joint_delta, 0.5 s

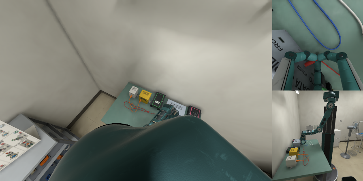R joints 81 17 64 -33 -55 -123, 97 -441 30, 0 0 -100, 58 81 0, 3, tips 0 -10 136, 6 4 138, -10 5 136. Torso joints 834. Base. Head -38 57. Camera 84 -39 896, 43 -34 -84, -61 -79 0

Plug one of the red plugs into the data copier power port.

R494534456493511516497t500502499i492496494m505497497 B500500500
